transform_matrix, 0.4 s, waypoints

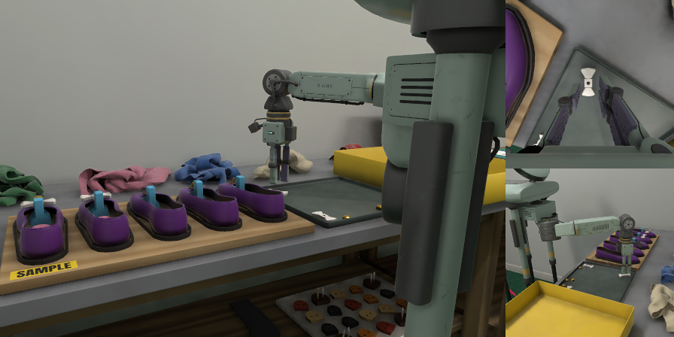R 767 -89 887, 0 0 -100, 55 -84 0, 31. Base. Camera -139 474 1131, 86 -46 -21, -47 -88 1
matrix: 0.837 0.547 0.003 0.767 0.547 -0.837 -0.001 -0.089 0.002 0.002 -1.000 0.887; gripper: 0.031
base: 0.000 0.000 0.000

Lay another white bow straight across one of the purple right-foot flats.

matrix: 0.836 0.548 0.004 0.766 0.548 -0.836 -0.002 -0.090 0.002 0.004 -1.000 0.860
